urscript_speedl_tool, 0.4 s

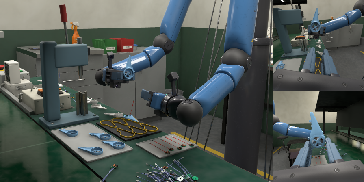R -34 227 1163, 47 -18 -86, -88 -17 -45, 39. L 41 270 1054, -50 -1 86, 83 25 49, 20. Base. Camera 426, 0 24 97, 100 -1 0

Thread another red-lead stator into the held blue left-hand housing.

speedl(in_tool([-0.046, 0.046, -0.109, -0.52, -0.05, -0.75]), a=5) # right
rq_move(255) # right
speedl(in_tool([-0.164, 0.039, -0.185, -0.02, -1.11, -0.31]), a=5) # left
rq_move(202) # left
set_base([0.000, 0.000, 0.000])
